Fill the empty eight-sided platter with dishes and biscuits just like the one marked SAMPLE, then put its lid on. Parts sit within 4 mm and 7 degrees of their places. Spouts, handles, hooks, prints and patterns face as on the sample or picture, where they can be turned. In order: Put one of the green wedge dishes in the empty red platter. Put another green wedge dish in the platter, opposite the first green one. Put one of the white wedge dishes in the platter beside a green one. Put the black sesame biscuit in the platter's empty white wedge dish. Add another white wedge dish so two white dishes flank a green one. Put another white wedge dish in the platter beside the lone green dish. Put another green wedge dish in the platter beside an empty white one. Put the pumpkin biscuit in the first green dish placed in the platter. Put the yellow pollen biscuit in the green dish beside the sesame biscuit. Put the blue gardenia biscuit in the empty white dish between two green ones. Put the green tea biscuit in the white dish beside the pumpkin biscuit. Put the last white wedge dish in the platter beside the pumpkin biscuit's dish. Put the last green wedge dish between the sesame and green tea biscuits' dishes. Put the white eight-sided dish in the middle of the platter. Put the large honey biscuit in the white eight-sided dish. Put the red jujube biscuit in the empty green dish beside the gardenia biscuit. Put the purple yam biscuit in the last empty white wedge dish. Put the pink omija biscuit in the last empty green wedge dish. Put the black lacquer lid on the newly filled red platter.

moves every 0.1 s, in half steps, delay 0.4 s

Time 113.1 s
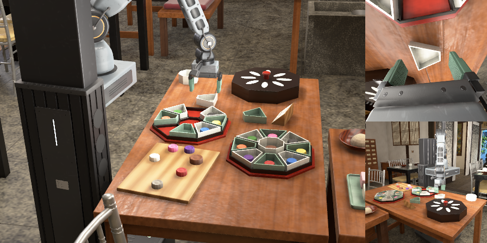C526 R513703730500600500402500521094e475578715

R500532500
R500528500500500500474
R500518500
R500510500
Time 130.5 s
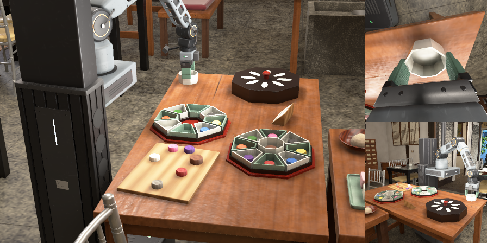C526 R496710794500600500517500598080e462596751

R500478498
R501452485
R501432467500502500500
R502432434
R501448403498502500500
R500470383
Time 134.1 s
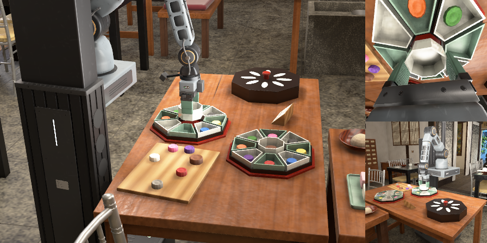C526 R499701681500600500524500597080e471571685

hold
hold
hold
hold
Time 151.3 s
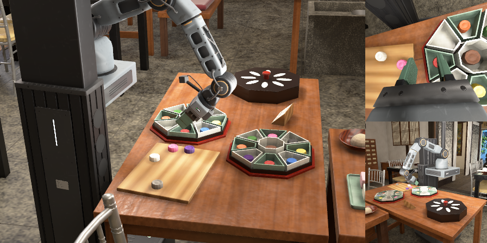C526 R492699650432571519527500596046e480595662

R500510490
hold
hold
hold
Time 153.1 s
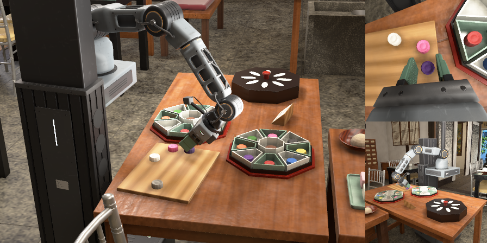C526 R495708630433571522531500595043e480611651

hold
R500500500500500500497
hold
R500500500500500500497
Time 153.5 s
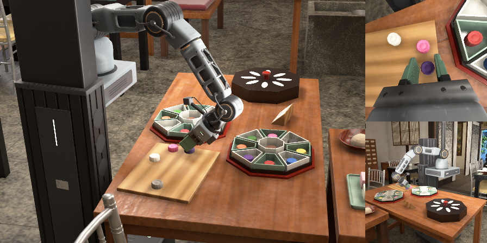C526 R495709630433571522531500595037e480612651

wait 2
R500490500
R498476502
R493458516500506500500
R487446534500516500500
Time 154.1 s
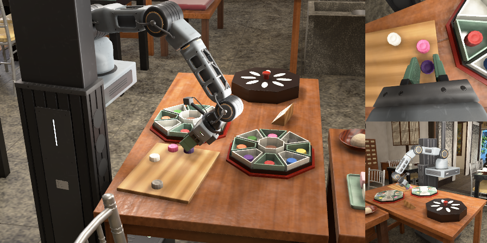C526 R495709630433571522531500595032e480612651

R473458563500530500500
R461478593500544500500
R456492612502552500500
R453496619502558500500
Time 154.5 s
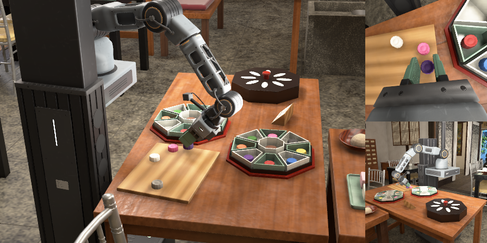C526 R494704631433571523533500594032e479607652

R456500614500556500500
R461502601500550500500
R474510567502534500500
R484516538502520500500
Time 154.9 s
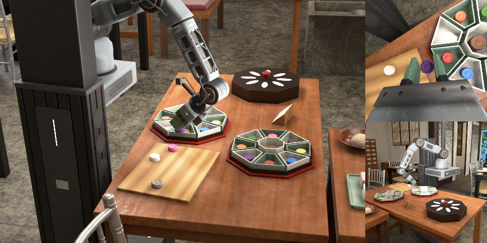C526 R487698649443571541559500581032e475592655

R493514516
hold
hold
R500500500
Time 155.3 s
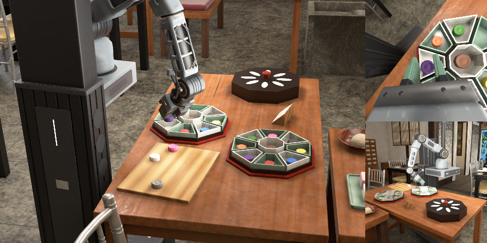C526 R478698670460571558583500556032e472584658

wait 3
R504502501500502500500
R508504500500504500500
R506510501
R502516500
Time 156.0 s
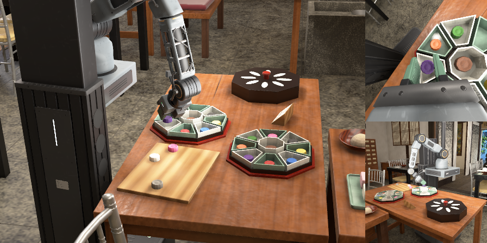C526 R478700672463571560585500553032e472585657

R500522500
R500524500
R498524500
R498520498500500500504
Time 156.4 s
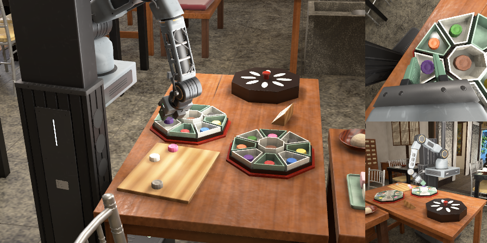C526 R479702672464571561586500552032e473586657

R498512498
R498506498
hold
hold
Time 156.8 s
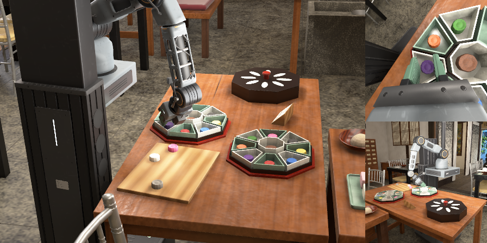C526 R478707672463571561586500552032e474590656

R500500500
hold
hold
hold
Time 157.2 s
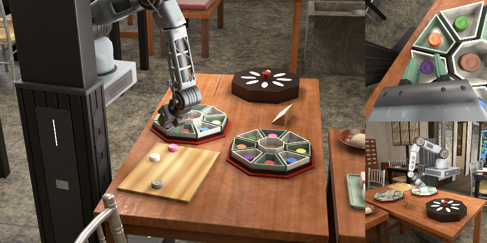C526 R478708672463571561586500552035e475592655

hold
R502498500
R502490500
R500478500
R500460500
R501452494500498500510
R500464473500484500500
R501482449500470500500
R503496415500450500500
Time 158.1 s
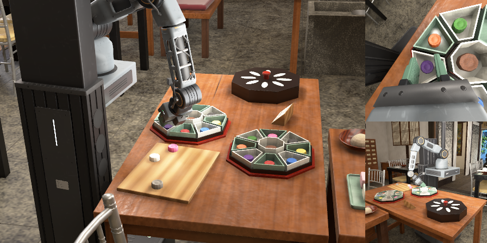C526 R478706672463571561586500552036e474590656

R504500388500432502500
R505500378498426502500
R506500380498430500500
R506506406500446500500
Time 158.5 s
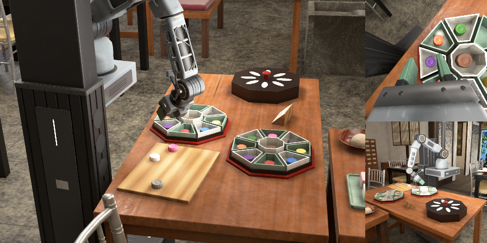C526 R479698666457571556579500561046e472585656

R505512439500464500500
R504512470498480500500
R500508492
hold
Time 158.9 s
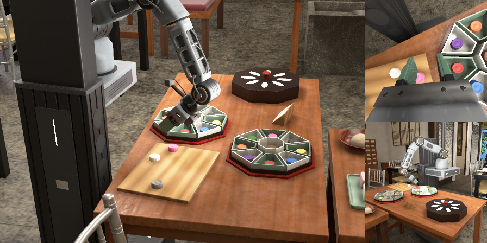C526 R480698641435571528540500592046e474592653

hold
hold
hold
hold
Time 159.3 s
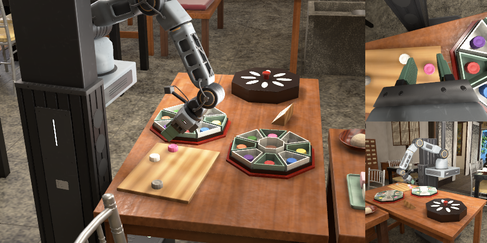C526 R480700633431571517523500597046e475595652

R504504499
R508508498502498500500
R506516499
R502526500500500500497
R500530500
R500528500
R498520500500500500497
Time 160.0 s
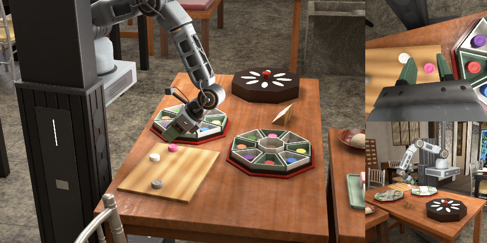C526 R481701633431571516523500597046e475597652

R498512500
R500504500500500500497
hold
R500500500500500500497
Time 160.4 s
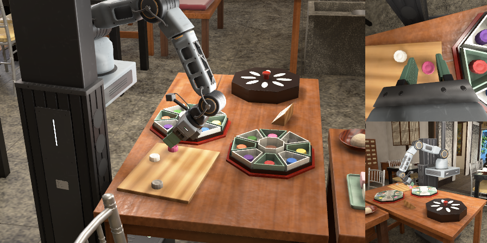C526 R482707633431571516523500597043e477601651

hold
R500500500500500500497
hold
R500498500500500500497
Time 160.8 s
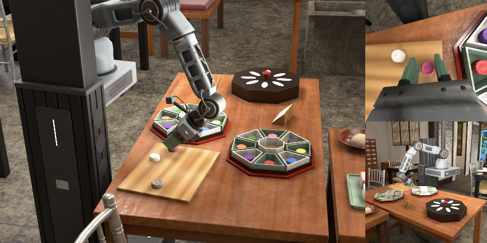C526 R481709633431571516523500597037e477603651

R500490500
R501478504
R505456515
R509440533
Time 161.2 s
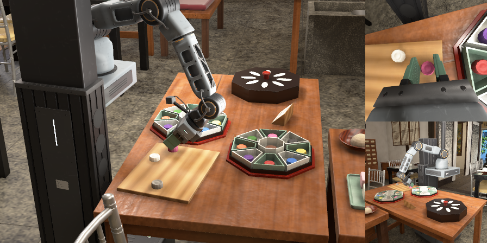C526 R481709633431571516523500597033e477603651

R518450564
R527468592
R533486611500500500500
R535496621
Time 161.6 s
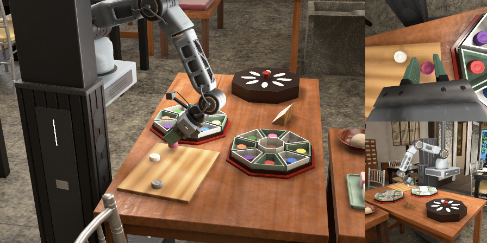C526 R482704634431571516523500597032e476598653

R536500623
R536502623
R536502625
R534502626
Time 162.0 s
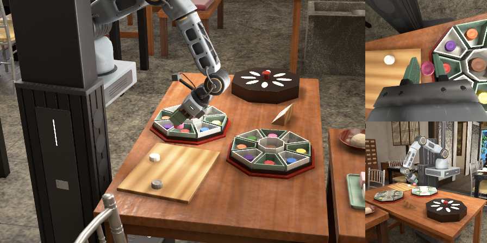C526 R487696652431571516523500597032e479590664

R535502619
R533506609
R522518581
R514526552
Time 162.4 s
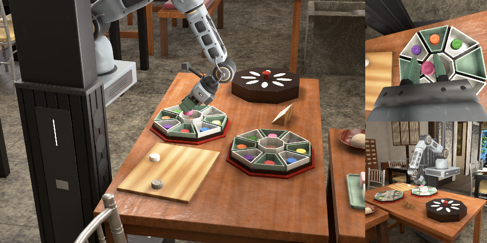C526 R494696679431571516522500597032e484589680

R508522525
R504512507
R502504500
hold
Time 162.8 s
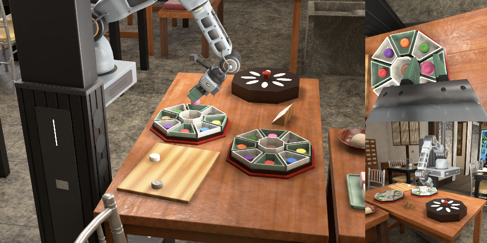C526 R500697701431571516522500597032e487592693

hold
hold
hold
R498502498500502498500
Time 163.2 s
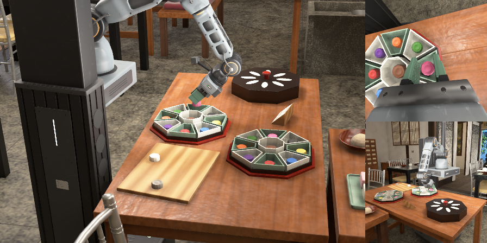C526 R501700705431571516523500597032e488595695

R497504495
R497510497500502500500
R498516498
R500522500
R500524500
R500524502
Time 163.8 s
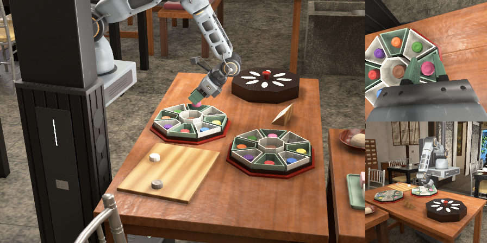C526 R501701704432571517524500597032e488595695

R501520504500500500503
R501512504
R500506502
hold
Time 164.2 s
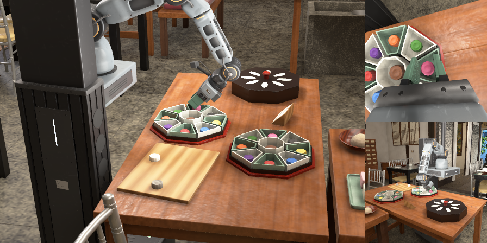C526 R501705704432571517524500597032e489598695

hold
hold
hold
hold
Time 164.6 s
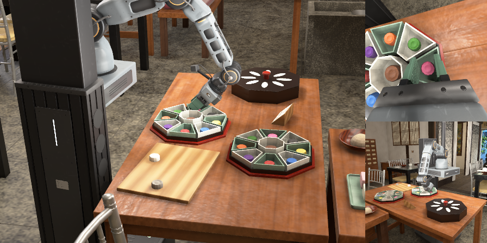C526 R501708704431571517524500597035e490601695

R500500500
R500500498
R500492498
R500478500
R500452500
R505428503500504498500
R518418516500514498500
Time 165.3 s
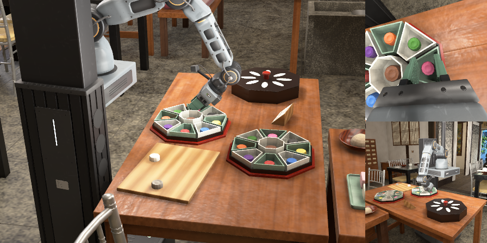C526 R501708704432571517524500597035e490601695

R537416535500528498525
R565436559497548495500
R587456579496564493500
R600478588496572493500
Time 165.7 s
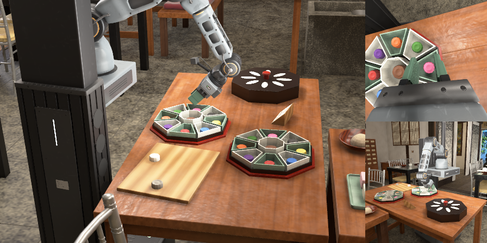C526 R501699704432571518525500597035e487593695

R604494589494576493500
R606502589492578494500
R608504590492580494500
R608504588492578494500
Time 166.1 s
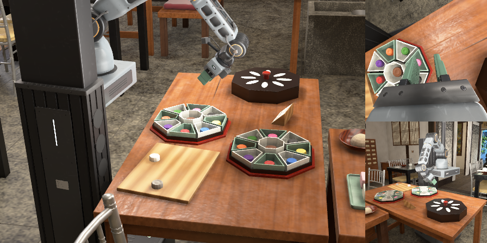C526 R514684716444574537555500583036e483586696

R610502586491578496500
R609502582491578498500
R609502582491578498500
R604502581492576500500
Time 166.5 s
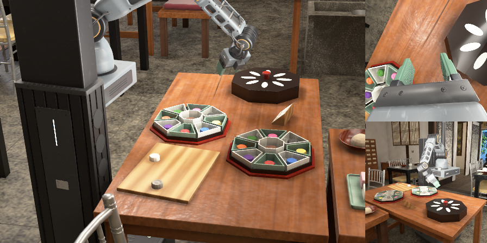C526 R537683736475579556591501540060e485589701

R602504578492574500500
R589512566492566500500
R572520554494554501500
R549524536498536500500
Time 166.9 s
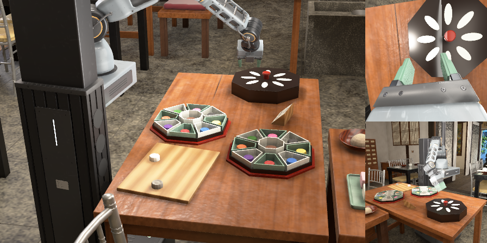C526 R560684754508583555599501484060e487596710

R524526517498520498500
R510516506
hold
R502502500
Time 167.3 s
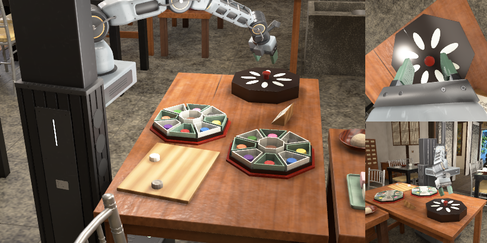C526 R578685768529586541581501441060e489614720

hold
hold
R494504493
R487508487
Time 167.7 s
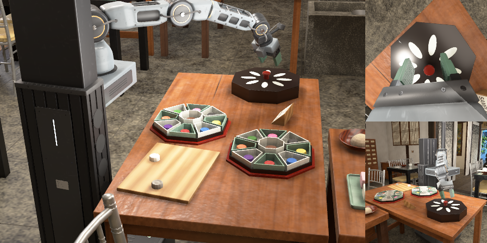C526 R582689771533587537575500434060e489623722

R486514485
R489524488
R495534495500500502500
R498536498
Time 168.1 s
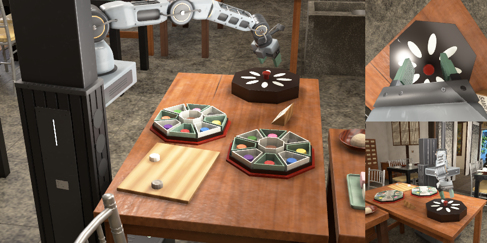C526 R581690770533587537575499434060e489622722

R500534500
R500528500500500500460
R500518500
R500510500
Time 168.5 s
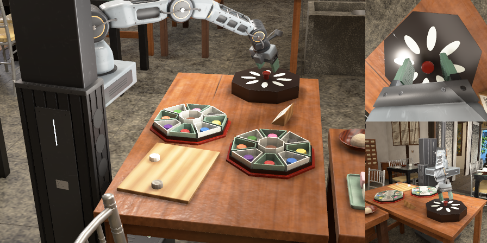C526 R579695768533587537575500434060e489619721

hold
hold
hold
hold
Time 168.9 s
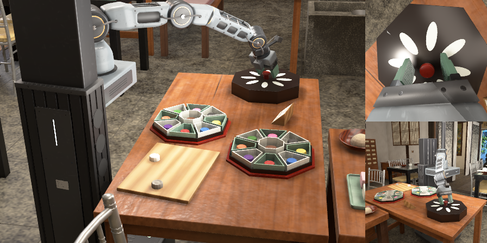C526 R579700768533587537575500434058e489625721

hold
hold
R500494500
R498484498
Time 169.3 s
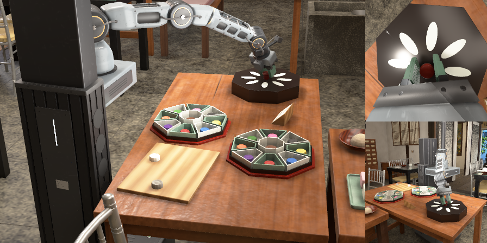C526 R579701768533587537575500434031e489625721

R492462492502498500500
R482442484502496500500
R465430465500490500500
R447430448498486500500
R436442436500484500500
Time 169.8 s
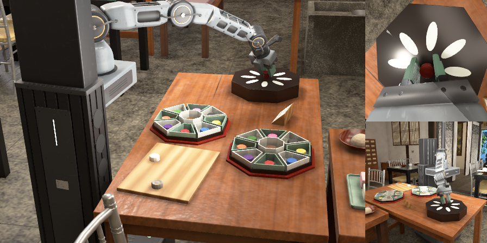C526 R579699767532587538575500434031e489623721

R431458431500482500500
R431478429498482502500
R431490429498482502500
R431498431500482500500
